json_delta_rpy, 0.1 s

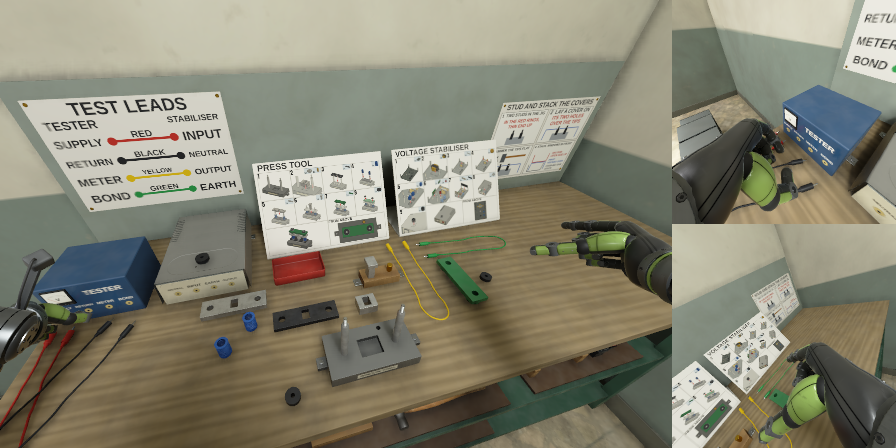R 493 -330 314, 66 56 -50, 65 -76 0, 72, tips 15 -12 123, 15 106 124, 6 43 74, -10 40 66, -21 39 60. L 385 565 131, 56 -2 -83, -4 -100 0, 12, tips 17 -27 106, 18 -66 108, 6 -43 74, -10 -40 67, -21 -39 60. Base. Camera 107 8 601, 80 7 -59, 9 -100 0

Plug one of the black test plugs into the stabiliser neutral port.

{"right": {"grip": 0.74}, "left": {"position": {"x": 1.0, "y": -2.9, "z": -18.0}, "rotation": {"roll": 0.1, "pitch": 1.3, "yaw": 0.0}}}
